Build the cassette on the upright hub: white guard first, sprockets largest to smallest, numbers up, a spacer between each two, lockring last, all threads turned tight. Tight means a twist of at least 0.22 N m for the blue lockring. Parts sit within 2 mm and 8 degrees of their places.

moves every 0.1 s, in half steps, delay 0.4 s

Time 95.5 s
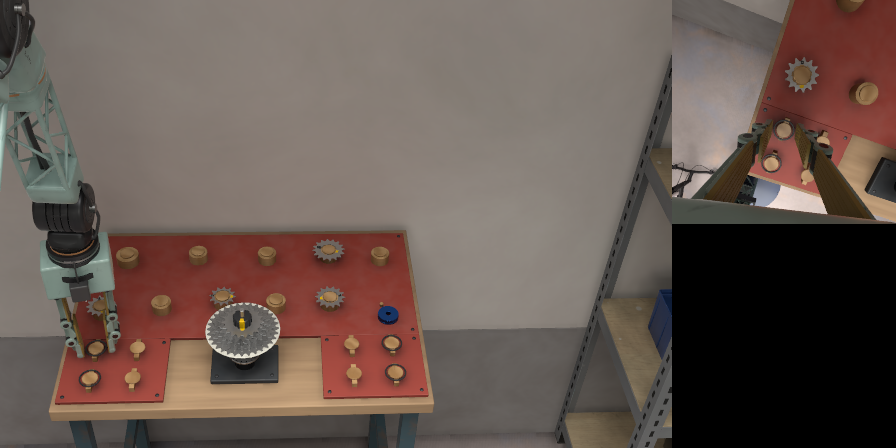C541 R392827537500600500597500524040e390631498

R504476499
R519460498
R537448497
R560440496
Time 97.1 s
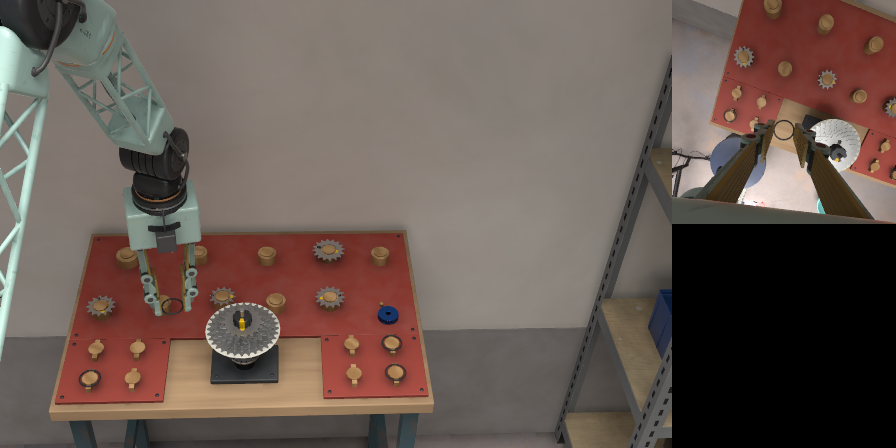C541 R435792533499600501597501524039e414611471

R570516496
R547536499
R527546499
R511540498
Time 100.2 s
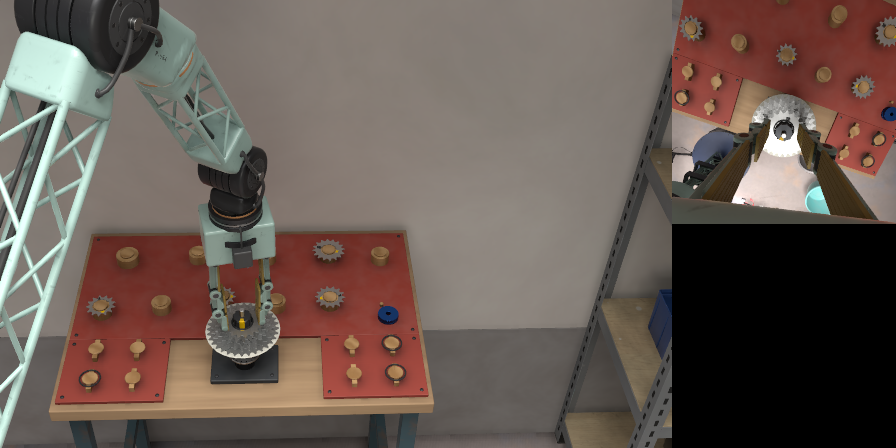C541 R464800531500600500597500524054e434618472

R506454511
R515446528
R526462550
R539486571
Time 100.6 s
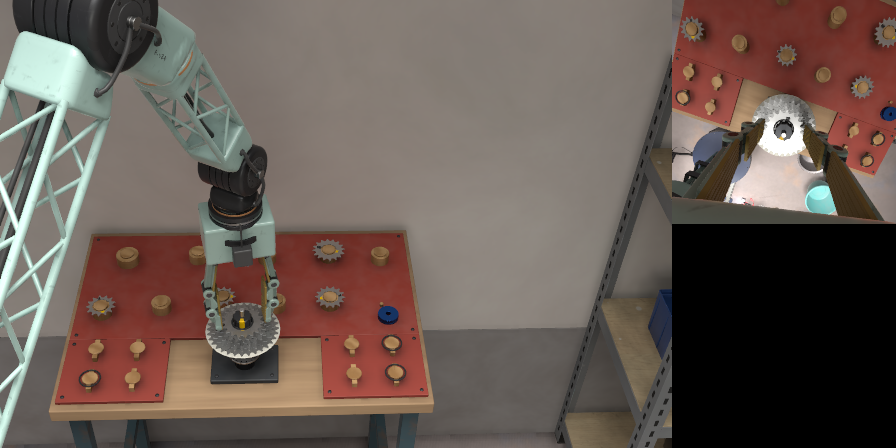C541 R464798531500600500597500524084e434617472

R546510587
R548522594500498500500
R550532596
R552538594502498498500
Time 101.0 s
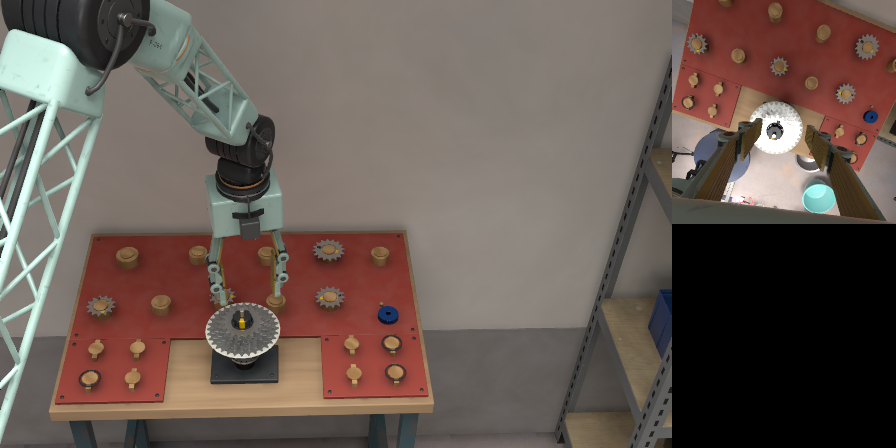C541 R469789539500600500597500524085e432615469

R550540594
R548540594
R548540594505498497500
R550542594
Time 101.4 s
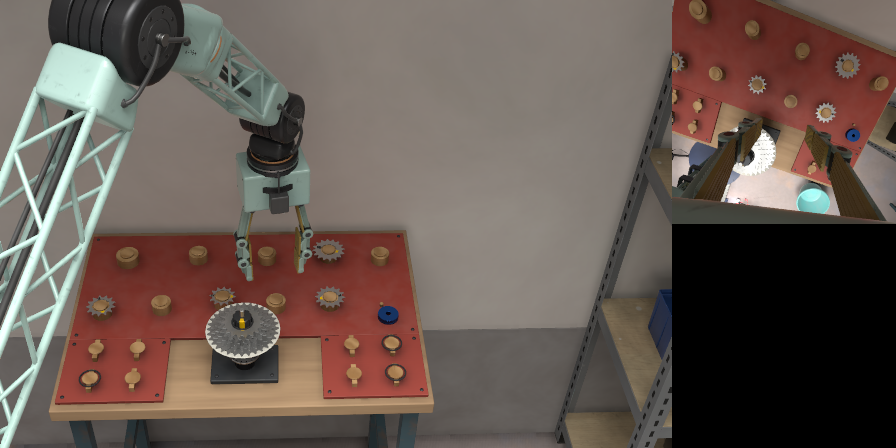C541 R479794559499600498597502525085e439628482

R550542594
R551544592
R547546589507498497500
R544550583
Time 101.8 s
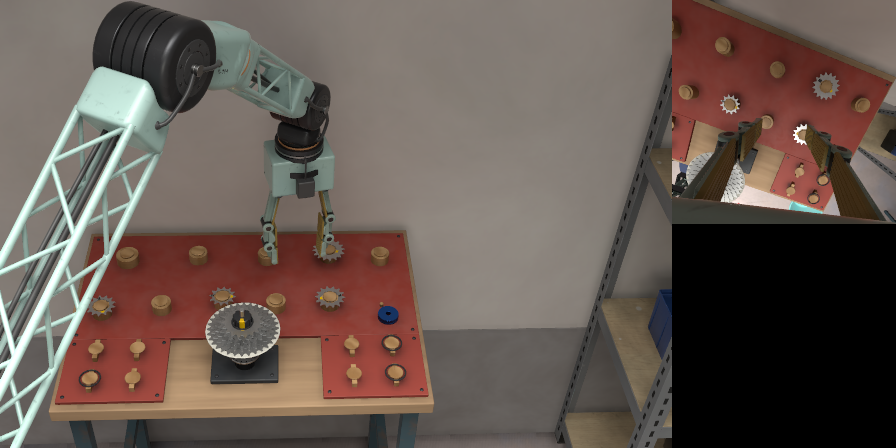C541 R490802580499600497596502527085e446646495

R534550564
R523548546
R513540525
R506530509
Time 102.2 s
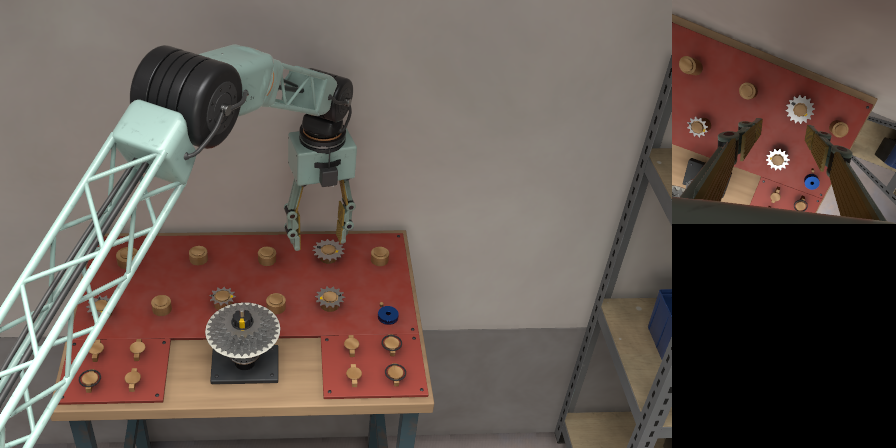C541 R501811599498600497596502528085e453668507

R502516502
hold
hold
hold
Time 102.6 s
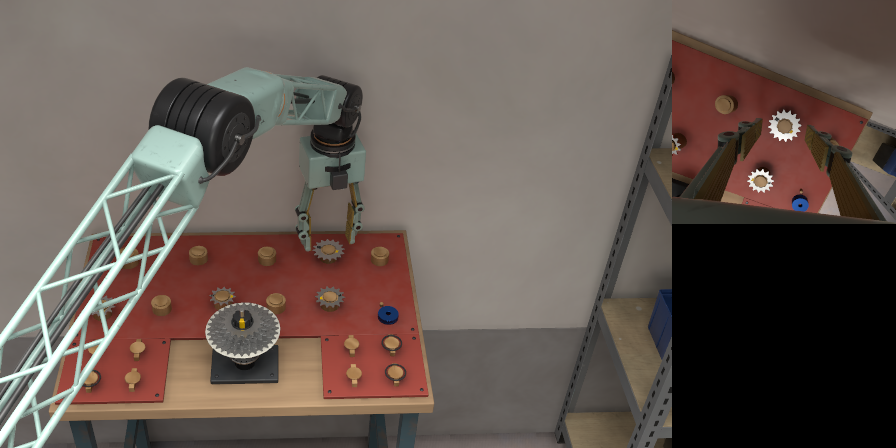C541 R505820608499600498596501528085e456685514

R500508498
R500514500
R500518500
R500516500
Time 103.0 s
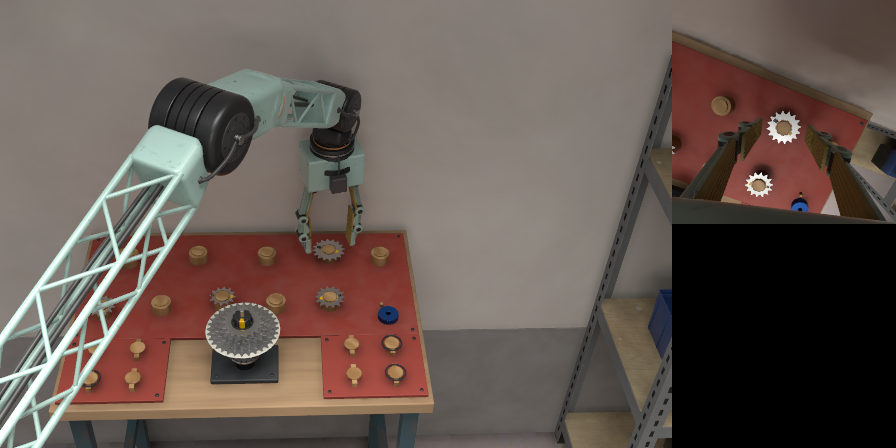C541 R505821608500600500596500527085e456685514

R500510500
R500506500500500500471
hold
hold
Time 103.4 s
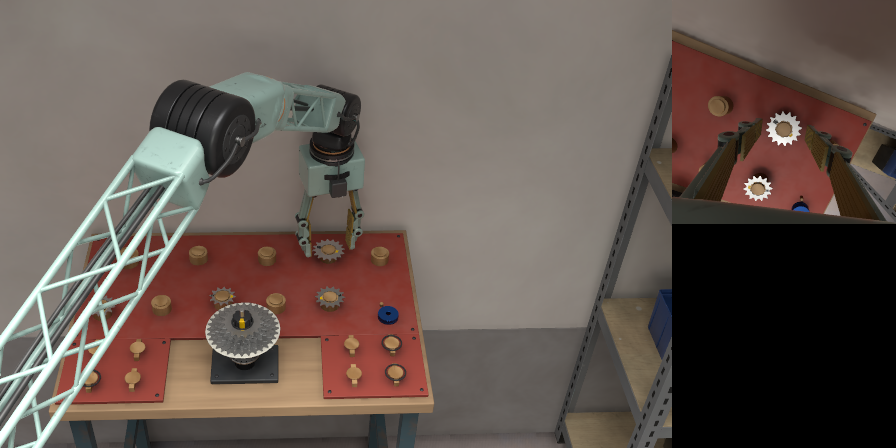C541 R505824608500600500596500527085e457686514

hold
hold
hold
R500498500
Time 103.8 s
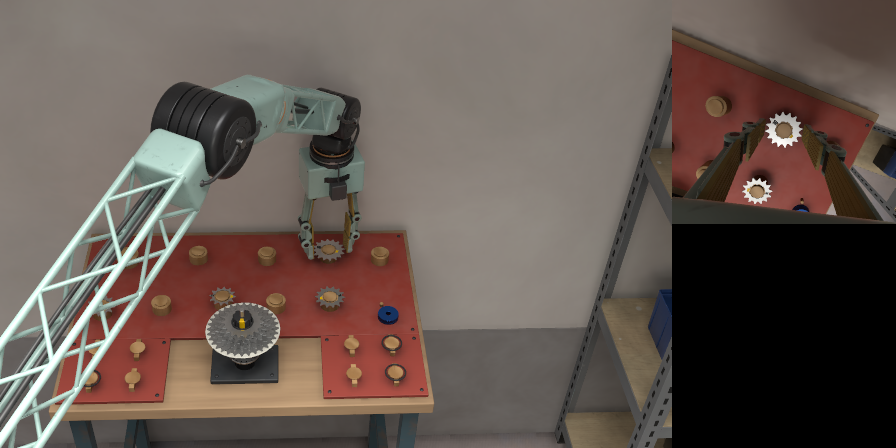C541 R505825608500600500596500527068e457687514

R500486500
R499474496
R488458479500504500500
R478450459500508500500
R466444436498518500500
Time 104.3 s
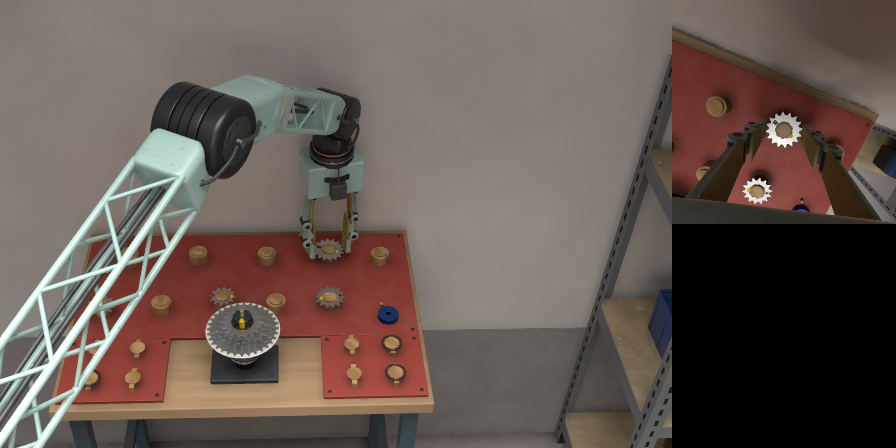C541 R505825608500600500596500527067e457687514

R459448420498532502500
R454452413495542503500
R453452411495546503500
R454456413495548503500
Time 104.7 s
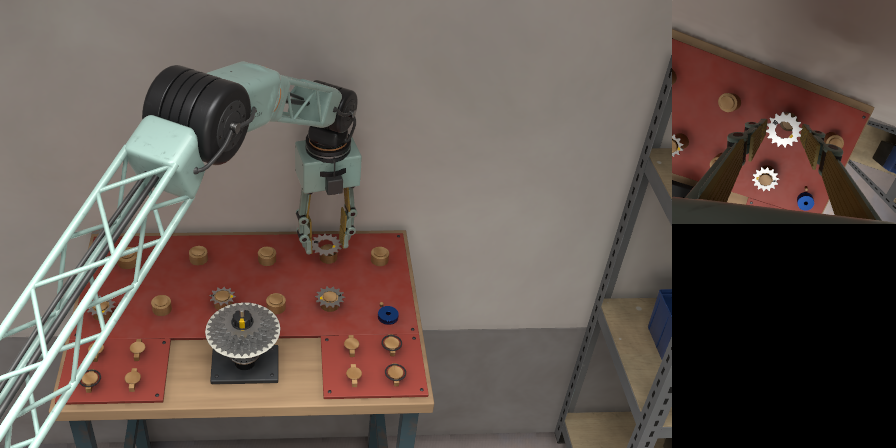C541 R503817603501600501597499525067e454675510

R454458413495550503500
R454456413495550505500
R452456413493548505500
R454458413493548505500
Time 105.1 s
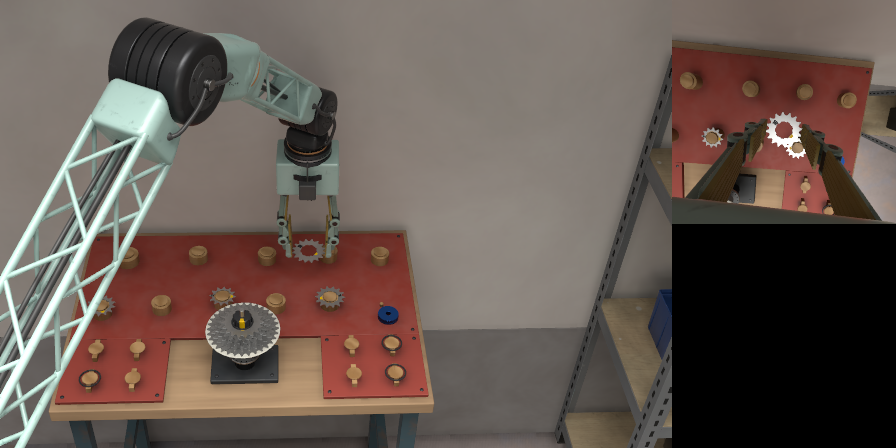C541 R493806585501600502600499495067e448651499

R452460413495550503500
R453464411495550503500
R453470409495546503500
R454482413495538503500
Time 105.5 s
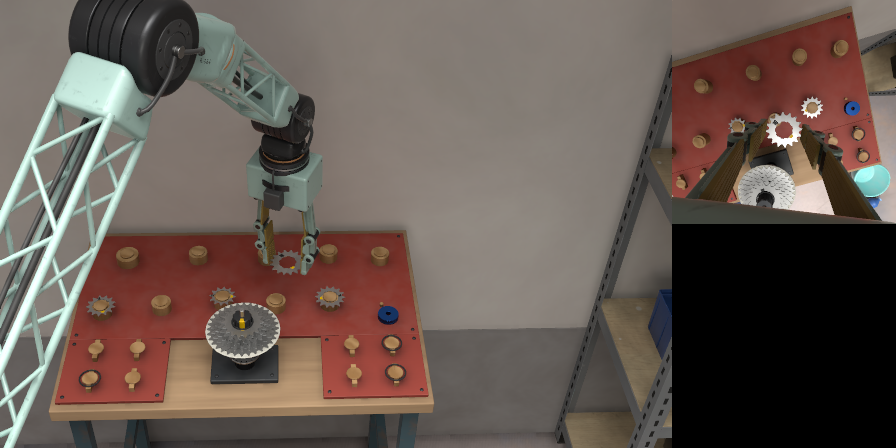C541 R483797565501600502591500459067e441633486

R457496420495528503500
R467518440495516503500
R479534461495506503500
R489536482
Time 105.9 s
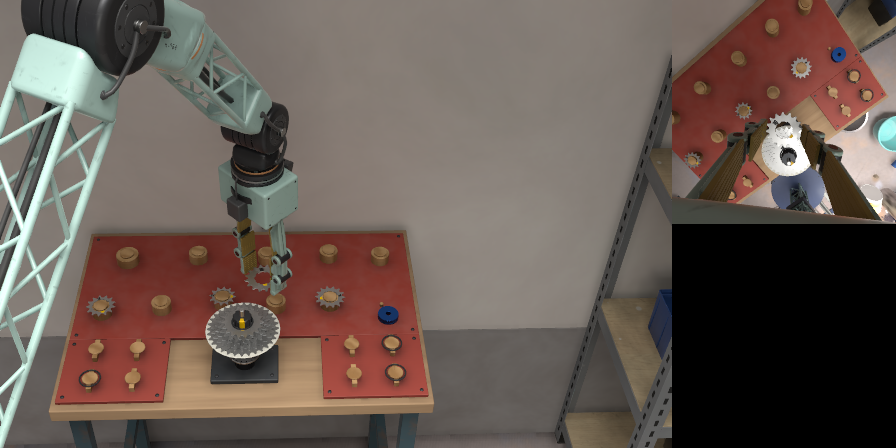C541 R472789546501600502570501428067e434618472

R497528495
R500514500
hold
hold
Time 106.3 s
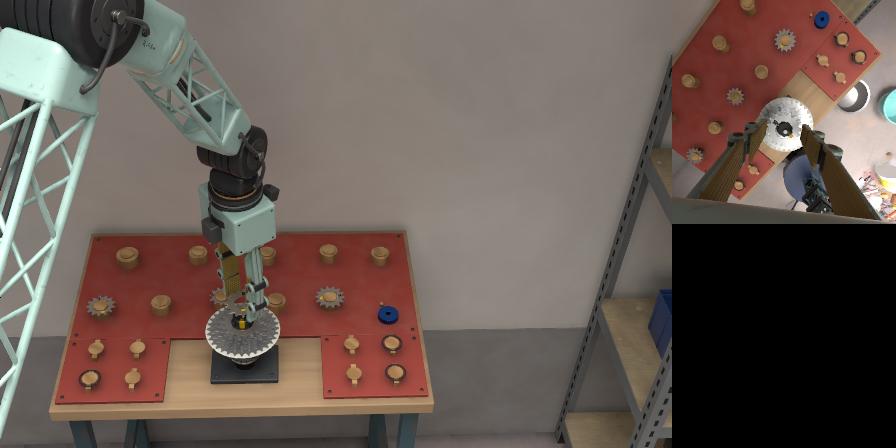C541 R465792532500600501559501419067e432613467

hold
R500500500500502500500
R500502500
R500504500
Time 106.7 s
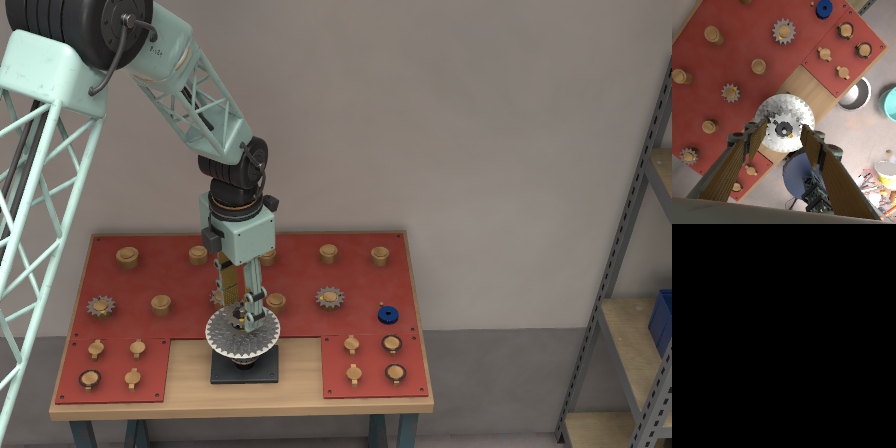C541 R464795531500600500559500419067e433615470

R500506500
R500510500
R500512500
R500512500
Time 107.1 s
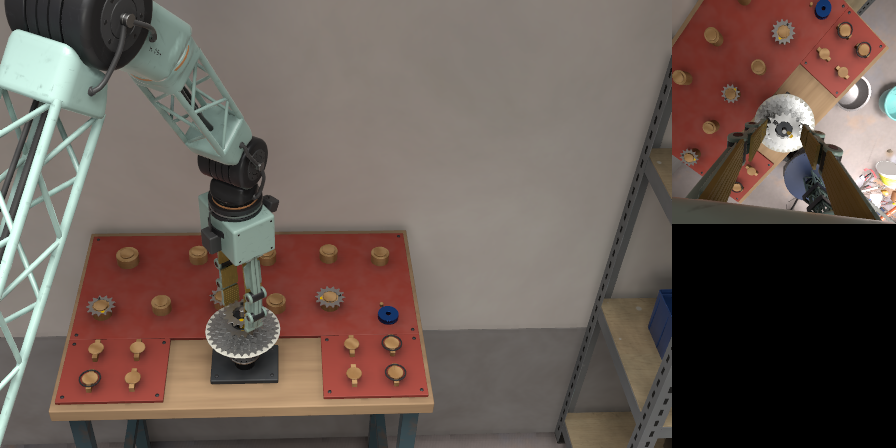C541 R464796531500600500558500419067e433615470

R500512500
R500512500
R500510500
hold
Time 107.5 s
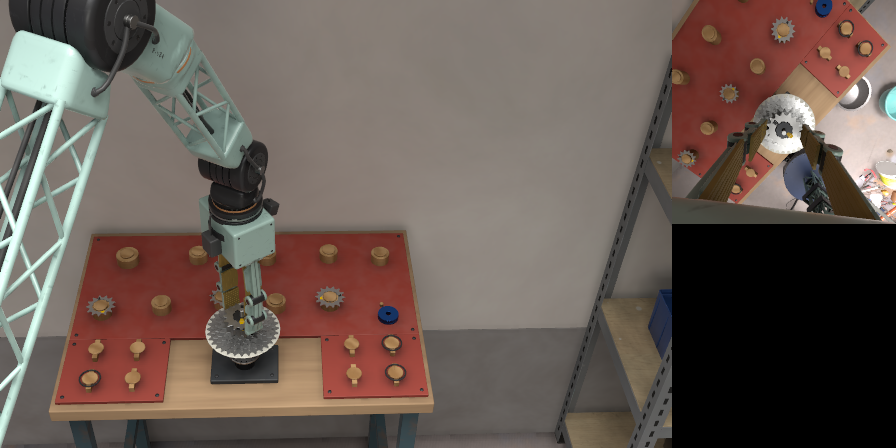C541 R464798531500600500558500419067e433616471

hold
R500502500500500500515
hold
hold
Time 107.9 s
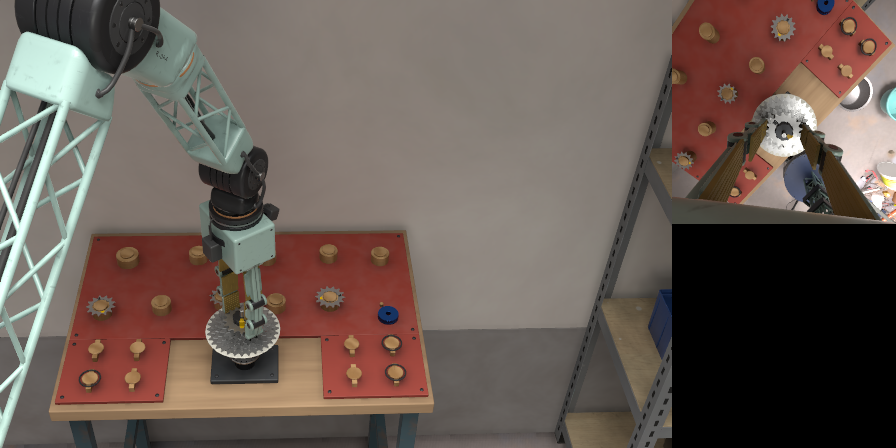C541 R464800531500600500558500419067e434618472

R500500500
R500496500
R498486500
R496472499500500500475
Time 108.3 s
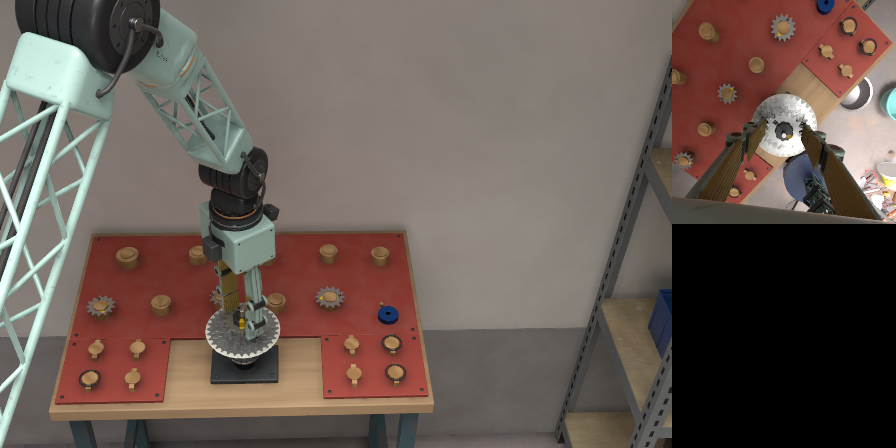C541 R464800531500600500558500419077e434618472

R484456497
R468448496500498500500
R441460490498492500500
R417482485498484500500
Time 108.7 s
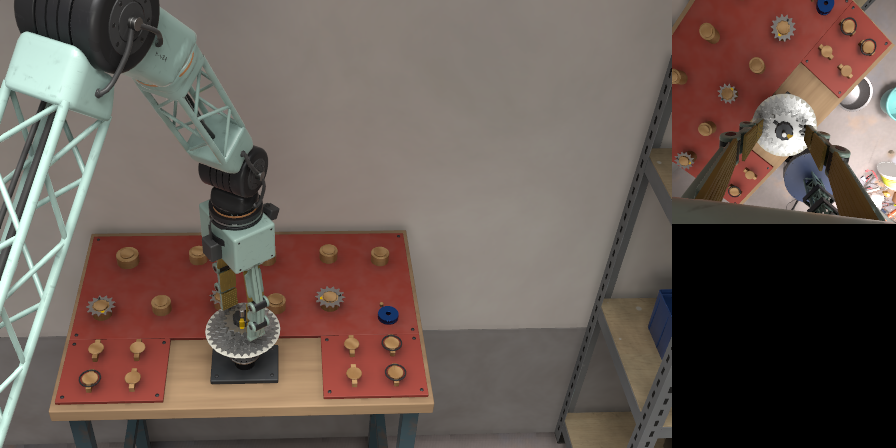C541 R464799531500600500558500419082e434617472

R401504484500478500500
R396518479500476502500
R396530481500474502500
R400540482497474504500
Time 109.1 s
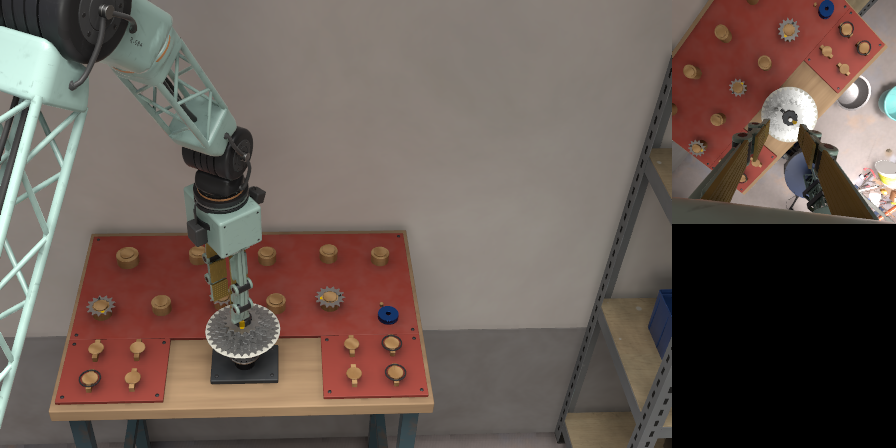C541 R457789530500600500560500420057e427610466

R402548482497474504500
R404552482499474504500
R404554482499474504500
R407554483499474504500
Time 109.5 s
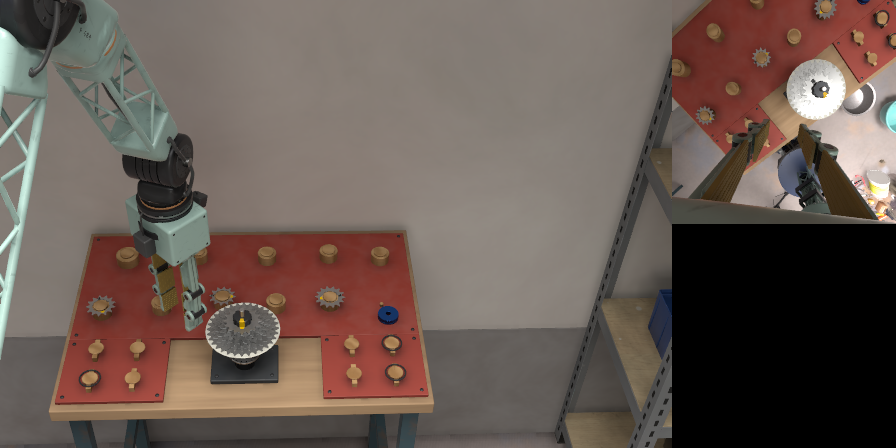C541 R435793526502600501574499433057e414608466

R411558484499476504500
R418560483501480504500
R435558487501488504500
R457550491499494504500
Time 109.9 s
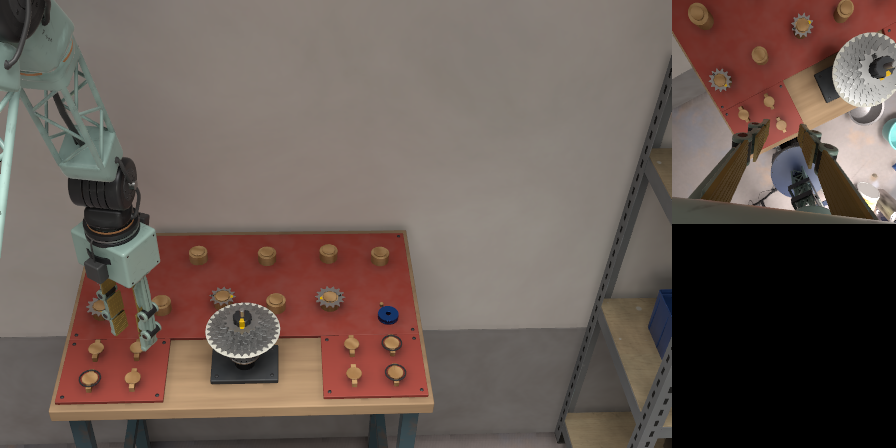C541 R413804522502600500586498449057e403611475

R478540496
R492530500
R500514500
hold
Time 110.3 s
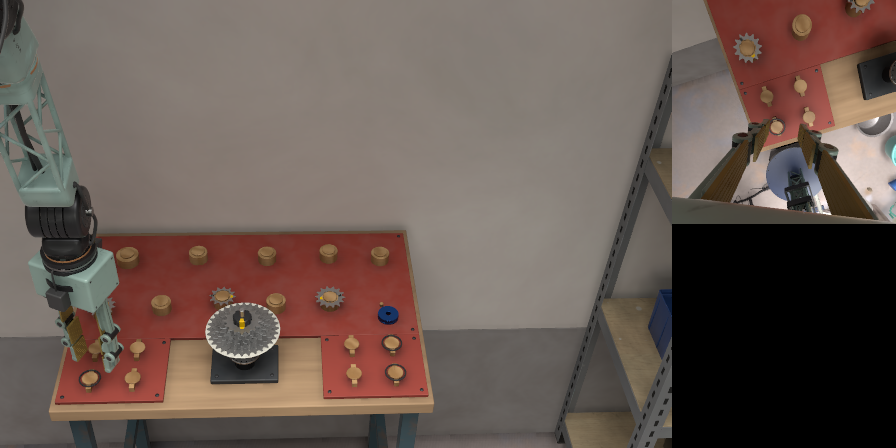C541 R396816519502600500592499462057e392619485

hold
R500500500
R500502500
R500508500
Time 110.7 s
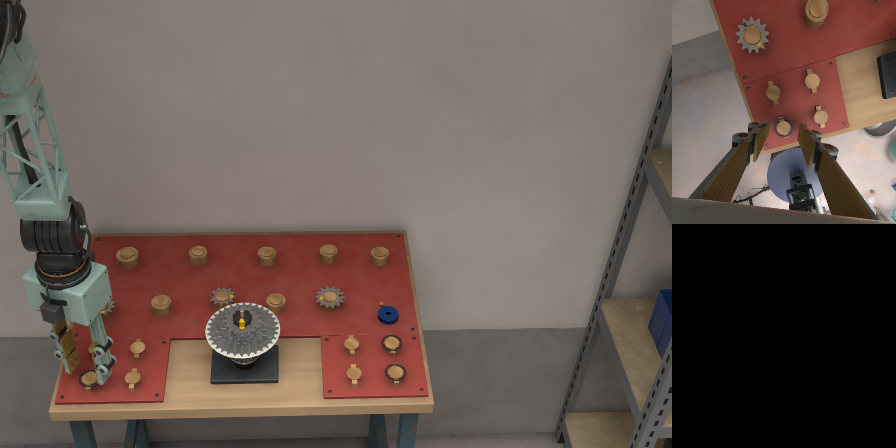C541 R393823518500600499593499463057e391624491

R498514500
R498518502
R500518500
R500516500
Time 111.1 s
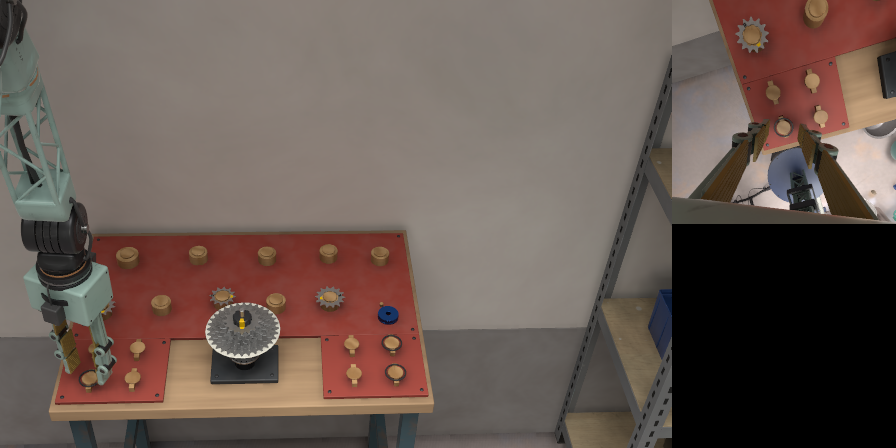C541 R393823518500600500593500463057e391624491

R500508500
R500502500
R500500500502500500473
R500500500
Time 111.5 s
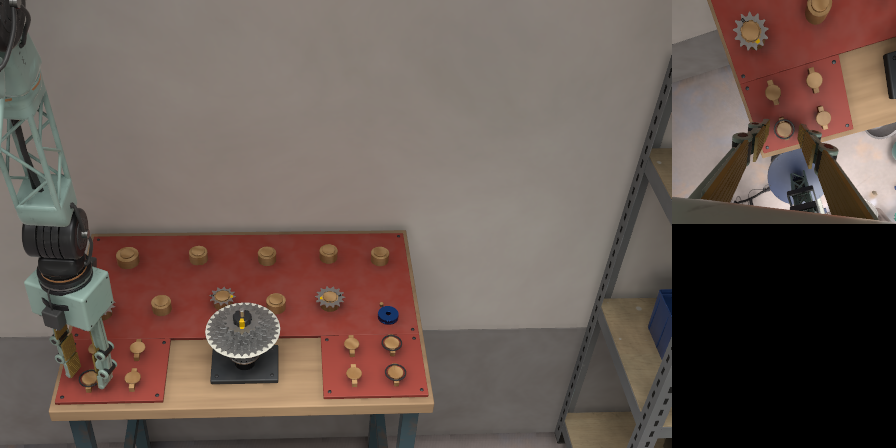C541 R392826518500600499593500463057e391627494

hold
hold
hold
hold
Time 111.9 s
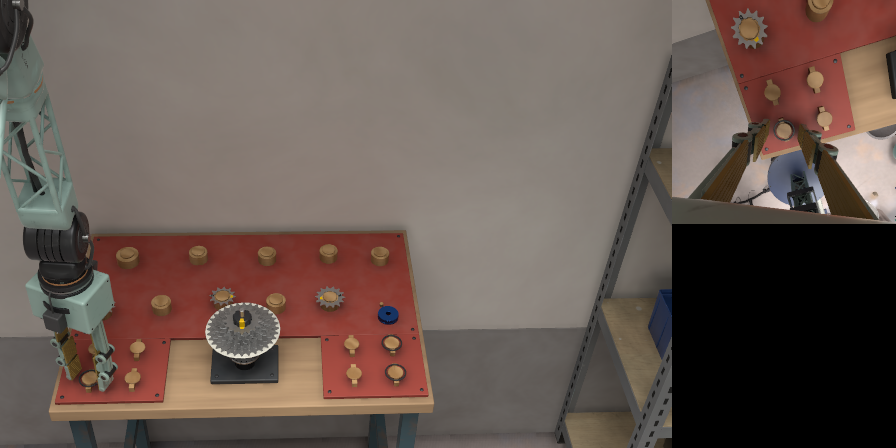C541 R392828518500600500593500463057e391627494

R500498500
R500488500
R504476501
R518460504
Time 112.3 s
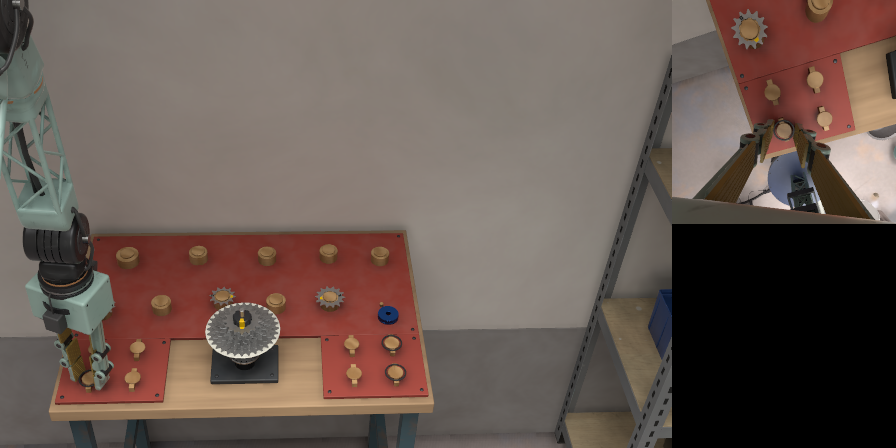C541 R392828518500600500593500463040e392627494

R538448506498502500500
R559440510498504500500
R575442513498508500500
R583444515498510500500
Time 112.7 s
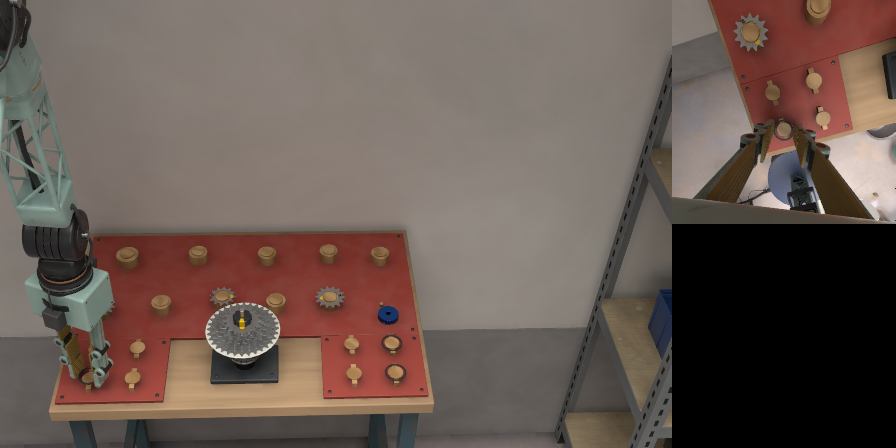C541 R393825518500600501593500462039e392625492

R584444517500510498500
R587446516501510496500
R587446514499512496500
R587448514498512498500
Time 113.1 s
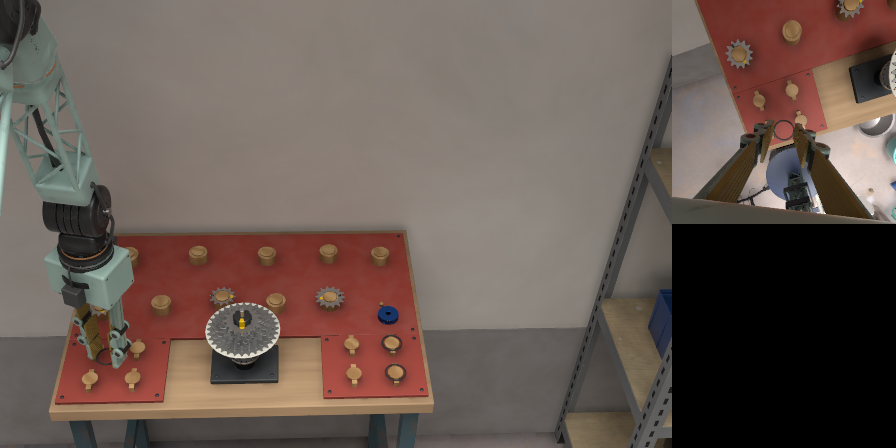C541 R405812520499600500591501460039e400616482

R587448516498510498500
R587450516499510496500
R588456518499512496500
R592464519501512496500
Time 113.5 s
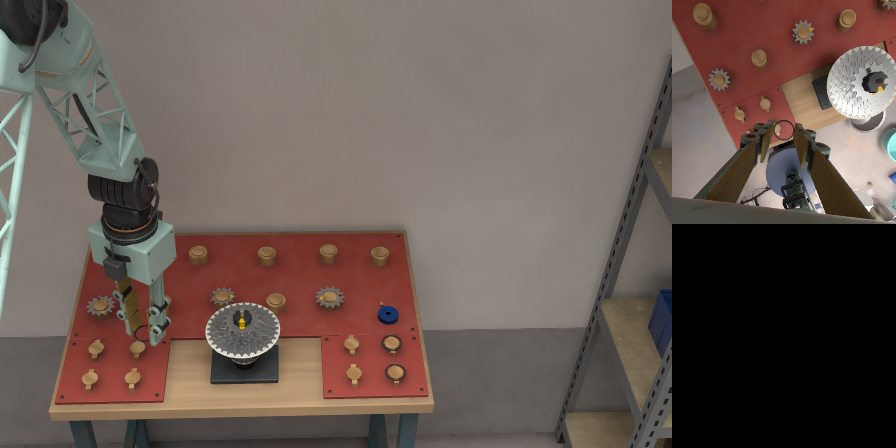C541 R423800524499600500588501452039e411610471

R593474517500510498500
R585494515
R571518512499504496500
R547538510
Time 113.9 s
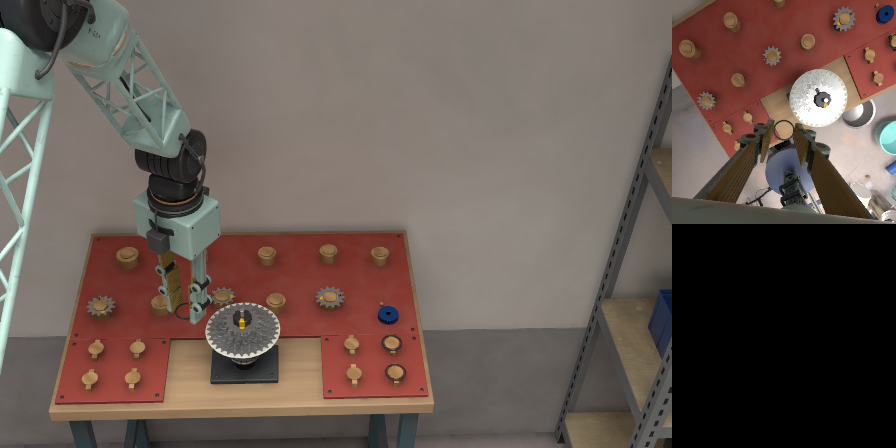C541 R443789527499600500583501445039e419607464

R525546507501502496500
R510540502
R502528498503500496500
R498512498
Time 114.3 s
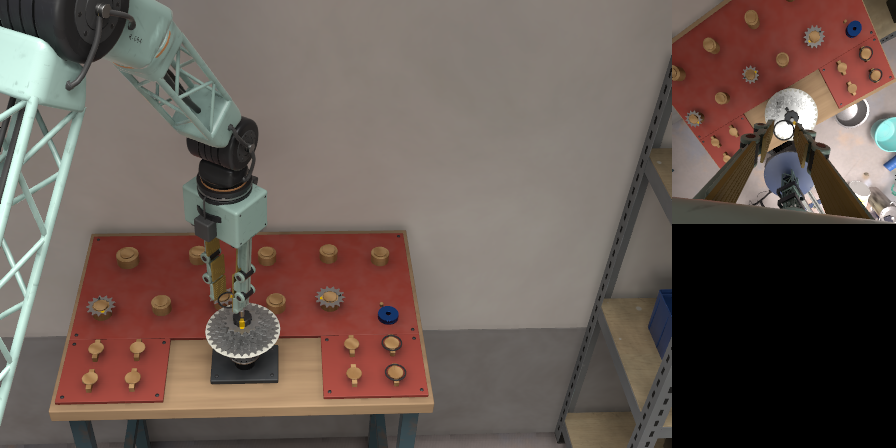C541 R461787530498600499580501440039e429611465

hold
hold
R500502502
R500504502
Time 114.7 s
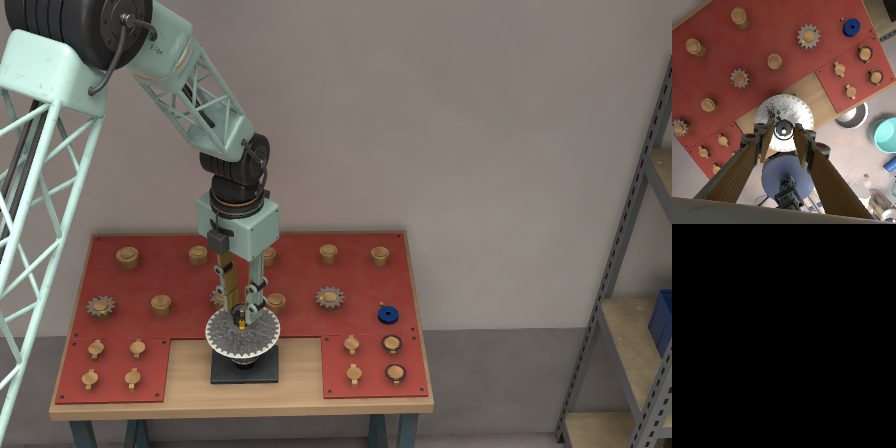C541 R465795531499600500580500440039e433615469

R500506500
R500506500
R500508500
R500510500
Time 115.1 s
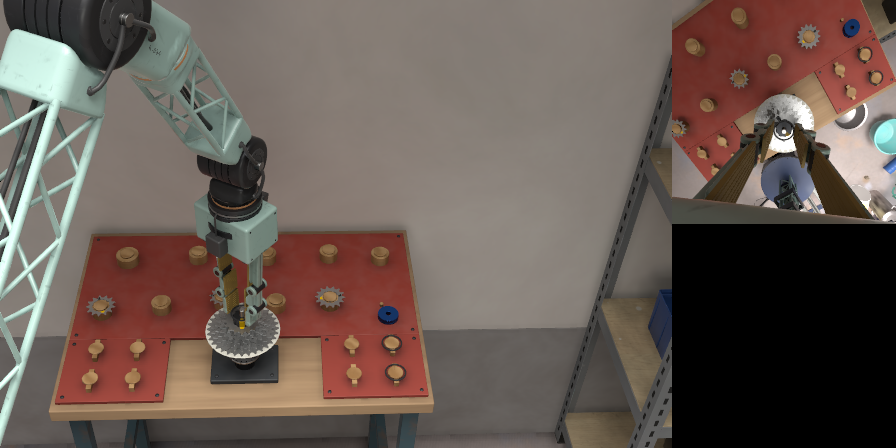C541 R465795531500600500580500440039e433615469

R500510500
R500510500
R500508500
R500506500
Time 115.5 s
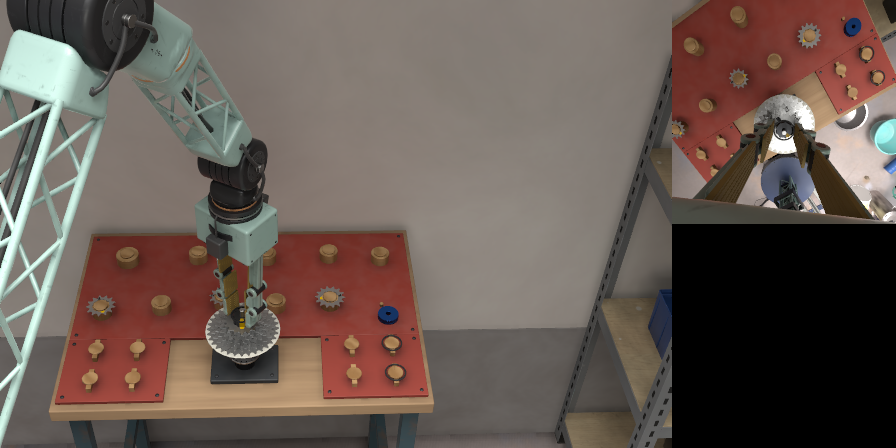C541 R464797531500600500580500440039e433616470

R500504500
hold
hold
R500502500500500500514
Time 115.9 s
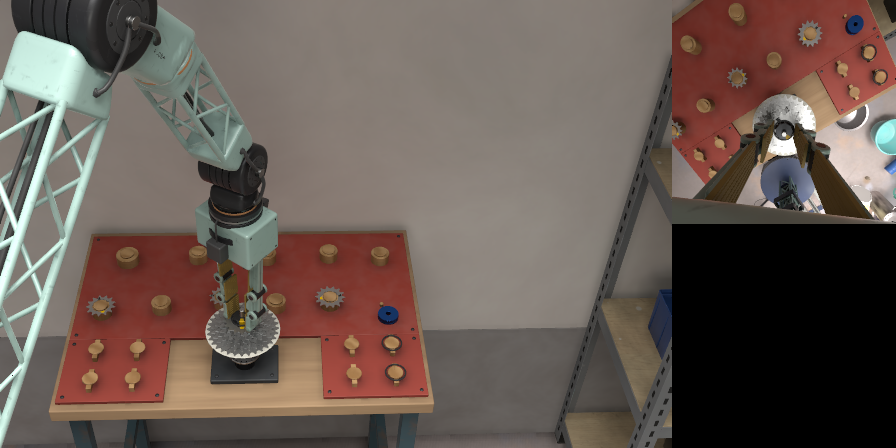C541 R464799531500600500580500440039e434617472

hold
hold
hold
hold
hold
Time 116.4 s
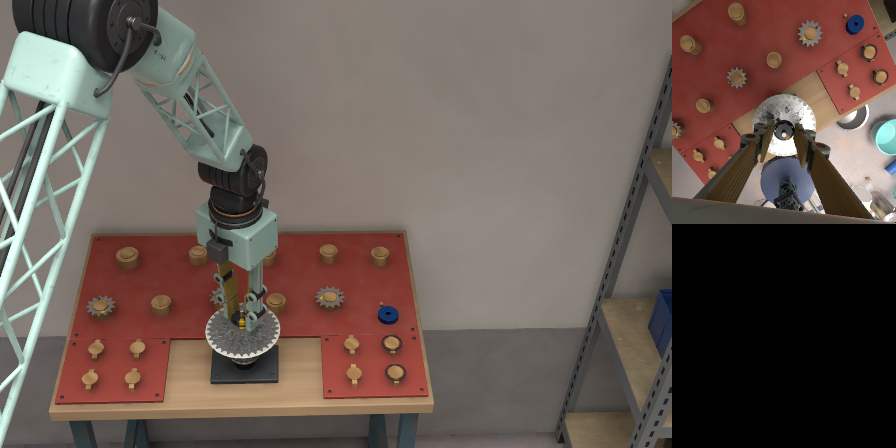C541 R465799531500600500580500440042e434617472

R500494500500500500524
R500482500
R505466505
R515452515
R532458531
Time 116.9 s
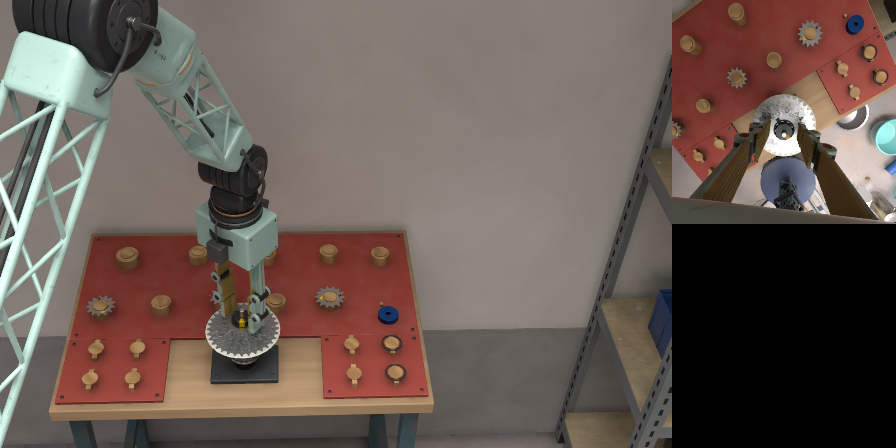C541 R465799531500600500580500440057e434617472

R551478549
R565506562498502502500
R570528569500504500500
R571542572
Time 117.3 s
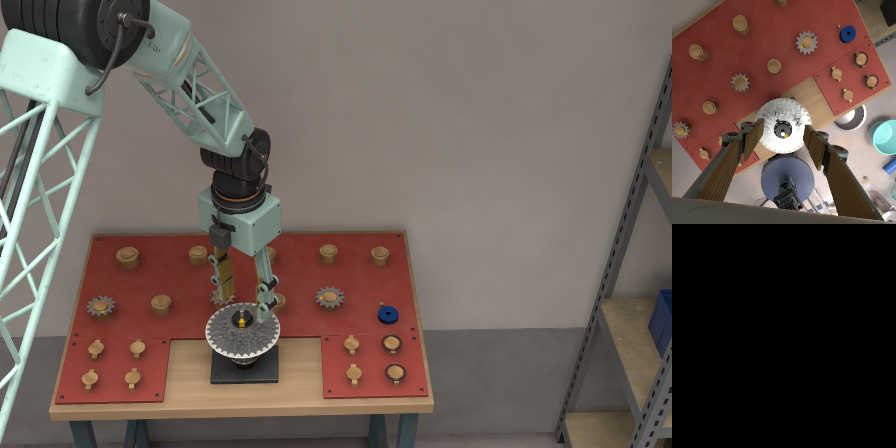C541 R467791533500600501580500440078e432614468

R570550567502502498500
R568558565
R566560565503502496500
R563560564
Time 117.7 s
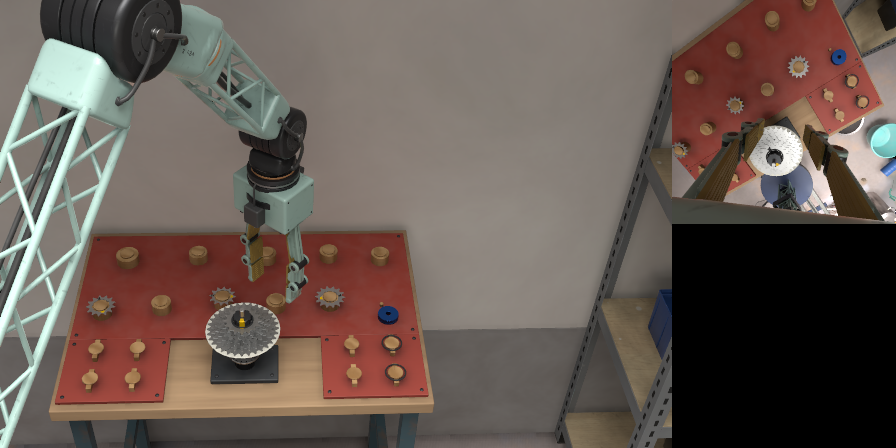C541 R481793547499600499579500439078e440622475

R559564559505504497500
R552562547
R538558534
R522548521
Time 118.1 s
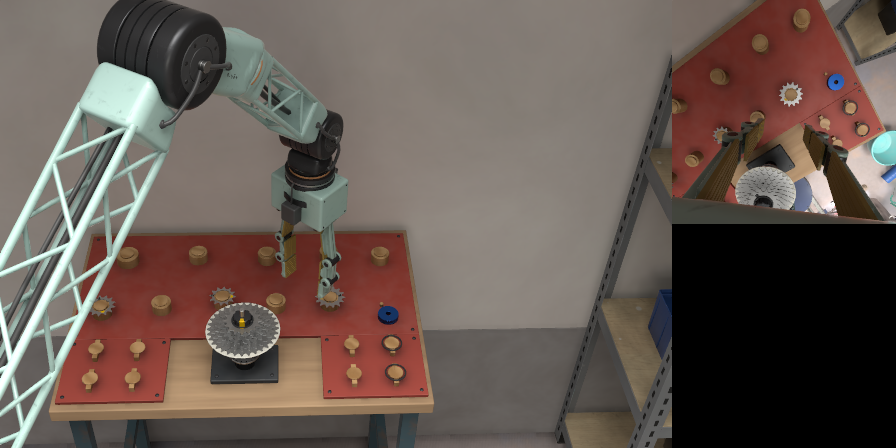C541 R496804561498600498578500438078e450639487

R508536510
R502522502
hold
hold
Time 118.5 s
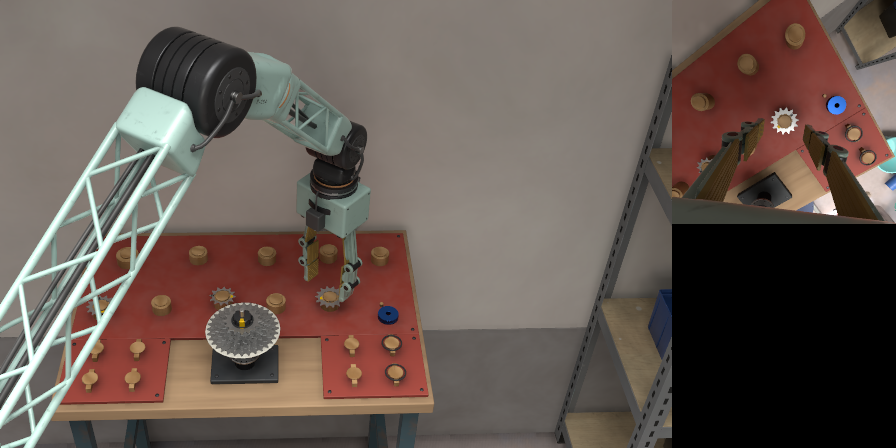C541 R505817571498600498577500436078e459655495

hold
hold
R500508500
R500514500
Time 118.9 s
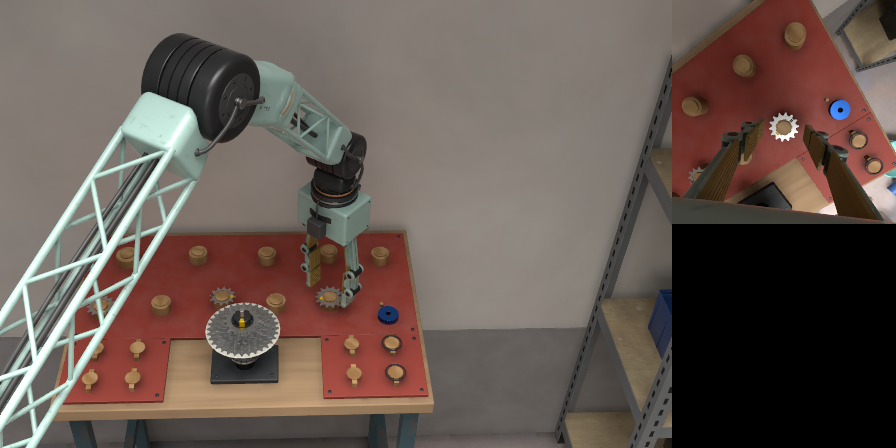C541 R506821571499600500577500436078e460658497

R500518502
R500516502
R500512500
R500506500500500500471
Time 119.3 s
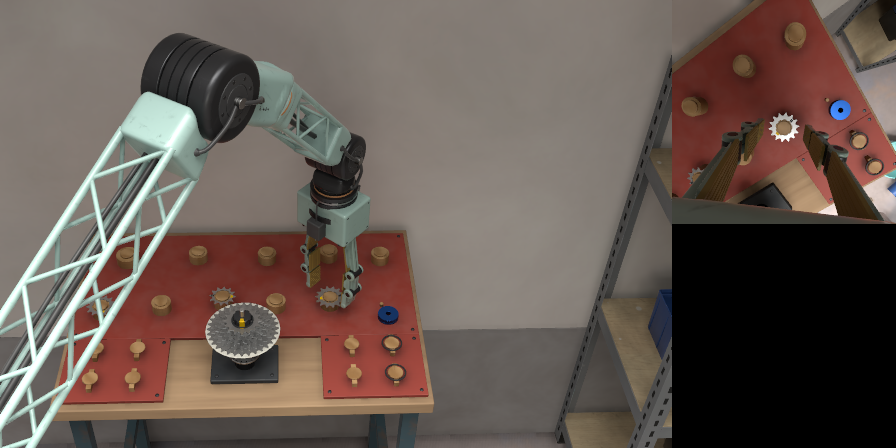C541 R506822571500600500577500436078e460658497

R500502500
hold
hold
hold
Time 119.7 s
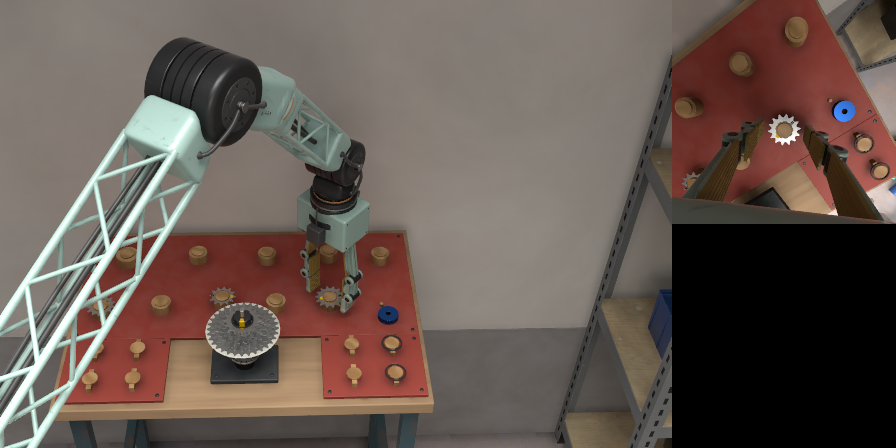C541 R506825571500600500577500436078e460660498

hold
R500498500
R500488500
R498472498
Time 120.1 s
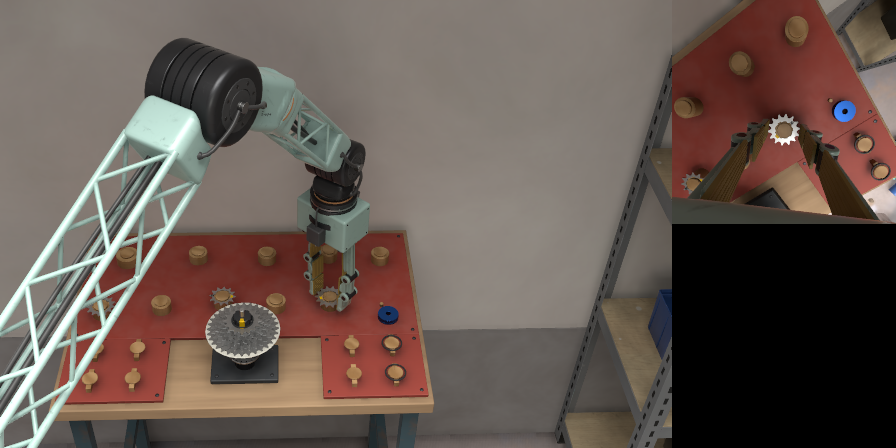C541 R506825571500600500577500436059e460660498

R487454485500492500500
R471440472500482500500
R456432456498462500500
R446430446496442501500
R442434443496432501500
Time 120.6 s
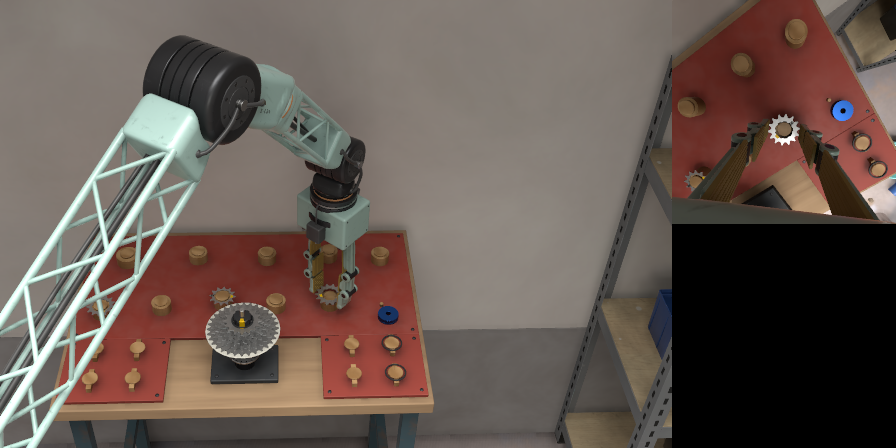C541 R506822571500600500577500436059e460658497

R441436441495428503500
R439440441495426503500
R437442438495426503500
R434446435495426503500
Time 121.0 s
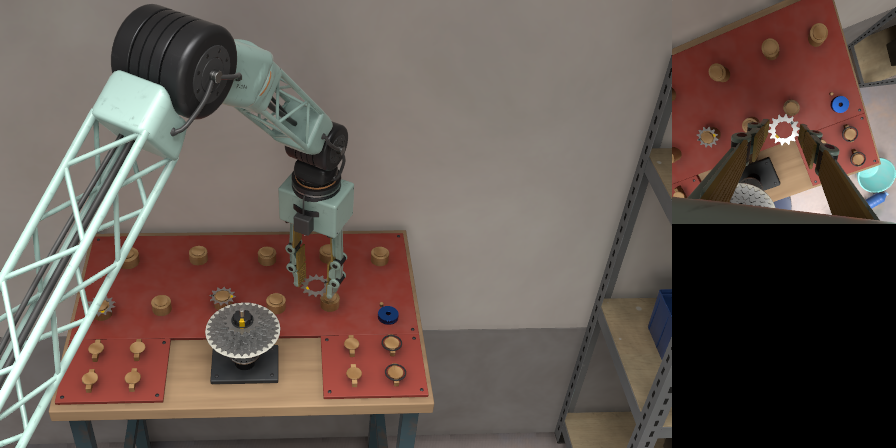C541 R497808563501600501592499461059e452642489

R434454433495428503500
R434474433495436503500
R437494438495450503500
R450518453495468503500
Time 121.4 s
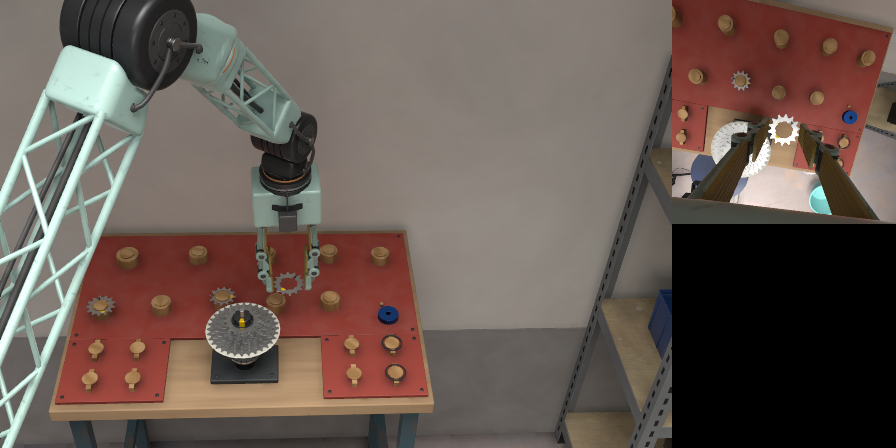C541 R483795550501600502599498516059e442625477

R468534469495486503500
R485536485
R495526495
R500512500
